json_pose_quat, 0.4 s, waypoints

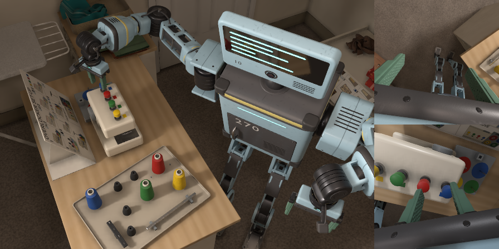R 181 -671 286, 0 0 -100, -6 -100 0, 48. L 388 254 406, 1 -1 -100, 7 -100 1, 110. Base. Camera 961 176 1430, -54 -30 -79, -50 87 1
{"right": {"position": [0.181, -0.671, 0.286], "rotation": [0.000, 0.999, -0.032, 0.000], "gripper": 0.048}, "left": {"position": [0.388, 0.254, 0.406], "rotation": [0.006, 0.999, 0.034, 0.003], "gripper": 0.110}, "base": [0.000, 0.000, 0.000]}

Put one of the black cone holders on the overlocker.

{"right": {"position": [0.297, -0.593, 0.256], "rotation": [0.009, 0.983, 0.183, -0.028]}}
